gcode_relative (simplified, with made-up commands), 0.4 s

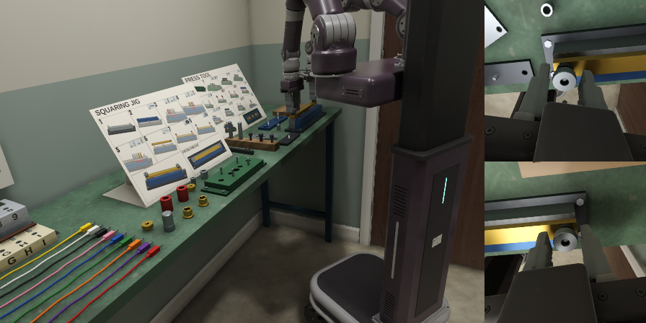R 558 -177 915, -1 0 -100, 56 -83 -1, 36. L 438 44 916, -1 -1 -100, 22 -98 1, 36. Base. Camera -694 923 1263, 82 -44 -37, -50 -86 -8

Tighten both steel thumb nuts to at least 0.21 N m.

T1 G91 G1 X0.3 Y-0.3 Z0.1 A0.4 B-0.4 C50.2 S36.3
T2 G91 G1 X0.5 Y0.5 Z-0.7 A1.1 B0.6 C50.1 S36.3
